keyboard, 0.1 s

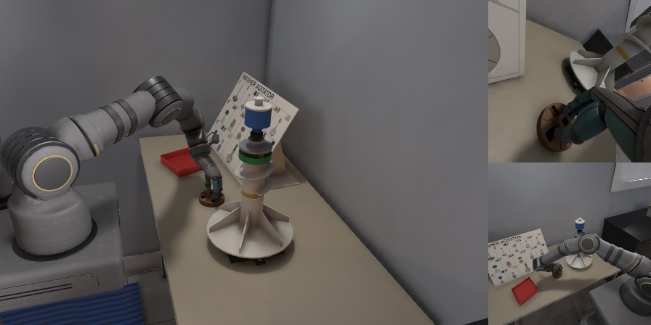R -62 629 989, 0 100 0, 55 0 -84, 24, tips 13 18 105, 18 55 106, 4 54 105. Base. Camera 657, 2 47 88, 100 -5 0

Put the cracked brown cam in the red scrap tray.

> x17 thumb 0 7 -2 index -1 -3 -1 middle 0 -1 0
